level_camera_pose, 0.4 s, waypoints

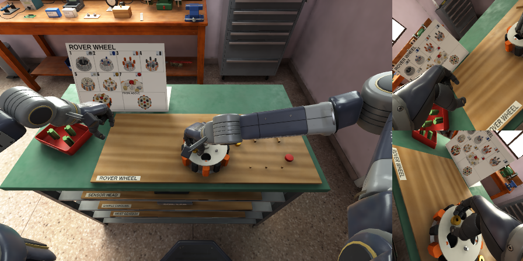R -3 543 342, 1 100 -1, -60 2 80, 28, tips 15 24 124, 23 66 125, 7 68 125, -10 42 57, -22 41 52. L -294 466 366, 0 100 0, -27 0 -96, 23, tips 15 -20 125, 15 -73 126, 7 -44 74, -10 -40 66, -21 -39 60. Base. Head 0 52. Camera 639, 0 79 61, 100 0 0
R499636335501600499440502580028t500500500i500500500m500500500r500500500l500500500 L427616342500600500473500404023t500500500i500500500m500500500r500500500l500500500 B500500500 E500500

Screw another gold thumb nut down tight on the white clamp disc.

R499636336501600499412501547029i500502501r500499505l500499505 L426616342500600500474500404023m500501500l501500500
